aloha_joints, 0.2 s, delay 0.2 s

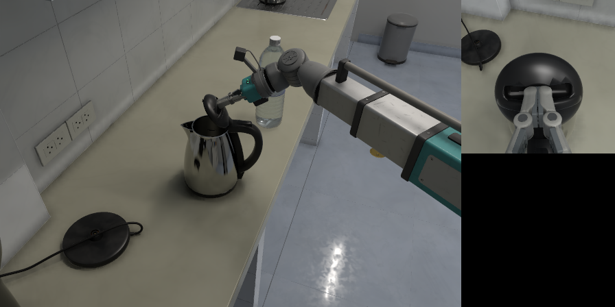R joints 80 109 87 55 -60 109, 323 -736 264, 79 -37 -50, -42 -91 0, 0. Torso joints 721. Camera 629 4 797, -31 -69 -66, -91 40 0
[1.392, 0.109, 0.087, 0.959, -1.048, 1.909, 0.00, 0.721]

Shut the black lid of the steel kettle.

[1.336, 0.123, 0.101, 0.758, -1.073, 2.041, 0.00, 0.720]
